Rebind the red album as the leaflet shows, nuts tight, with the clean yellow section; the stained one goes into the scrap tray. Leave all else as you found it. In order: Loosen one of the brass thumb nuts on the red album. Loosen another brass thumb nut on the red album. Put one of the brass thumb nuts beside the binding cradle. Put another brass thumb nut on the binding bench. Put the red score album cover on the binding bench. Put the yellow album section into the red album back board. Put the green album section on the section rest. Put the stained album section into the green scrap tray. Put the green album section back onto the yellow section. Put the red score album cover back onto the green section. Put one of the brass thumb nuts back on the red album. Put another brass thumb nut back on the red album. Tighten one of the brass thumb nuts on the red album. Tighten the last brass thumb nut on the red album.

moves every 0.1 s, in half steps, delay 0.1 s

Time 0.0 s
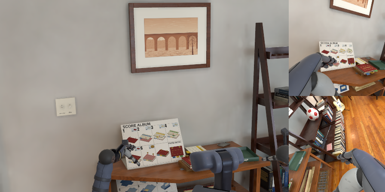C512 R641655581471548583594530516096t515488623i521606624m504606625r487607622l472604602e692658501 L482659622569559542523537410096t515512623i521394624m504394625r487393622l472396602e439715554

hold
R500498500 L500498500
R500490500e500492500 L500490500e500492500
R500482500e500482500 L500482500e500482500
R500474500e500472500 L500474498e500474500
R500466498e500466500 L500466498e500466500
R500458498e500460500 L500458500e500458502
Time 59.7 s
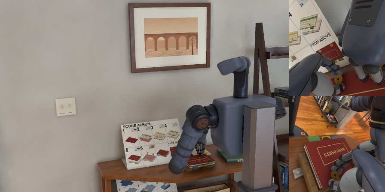C512 R588710751500600500442499419020t517528624i524563626m506563625r490543556l478542551e668654736 L563710742500600501554500416020t516471624i524437626m507435626r490457556l478459551e537690656

R500500498502554500500t500496500i500506500m500506500r500499501l500499501 L500500500498554500500t499504500i500494500m500495500r500501502l500501501
R502500500500584500500t499496500r500499502 L500500500500584500500i499494500
R502500500498596500500t499498500r500498506l501498505 L502498500502598500500i499497500r500501505l500502505
R502500498500598500500t499500500r500499504l501499503 L502498500502600498500
R500500498500594502500r500499507l501499506e554520476 L500500500500596498500r500501507
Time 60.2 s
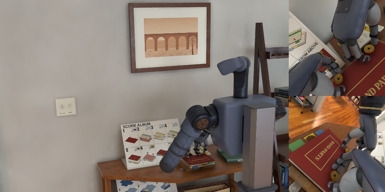C512 R588710751501600500405501469032t516523624i524570625m506570625r490541560l478540554e685658733 L563711742499600500494500400031t515476624i523430626m507430626r490459559l478460554e518682652

R500500500500590502500r500499505 L498500500500590498500l501500504
R500500500500590500500r500499503l500499504 L500498500500590498500r500501503l501500504
R500500500500592500500r500500502 L500498500500594498500r500500502l501500502
R500500500500598500500r500500501 L498500500500598498500l500500501
R500502500500604500500 L498500500500604498500
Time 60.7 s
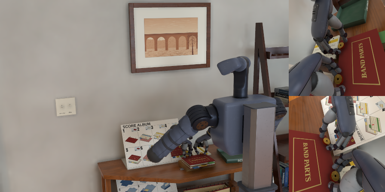C512 R588710751500600499415500552031t515524624i524570625m506570625r490540566l478539559e688668724 L562711742499600499420499441031t515476624i523430626m507430626r490460566l479461559e507669661

R500502500502608500500 L500498502500610498500
R500500500502612498500 L502498502500612498500
R500500500500594498500 L502498502499594496500
R500502498500552498500 L502498502500550498500
R502502498 L500498500500516500500
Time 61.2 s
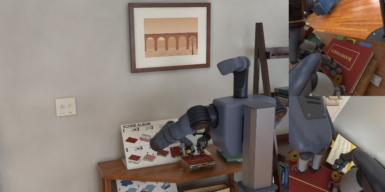C512 R588710751498600500489500599031t515524624i524570625m506570625r490540566l478539559e670680715 L562711742500600500404500527031t515476624i523430626m507430626r490459566l479461559e514663679

hold
hold
R500502500500500498500
Rt500503500i500497500m500498500 Lt500498500i500504500m500503500
R500500500t500505500i500495500m500495500 Lt500495500i500506500m500506500
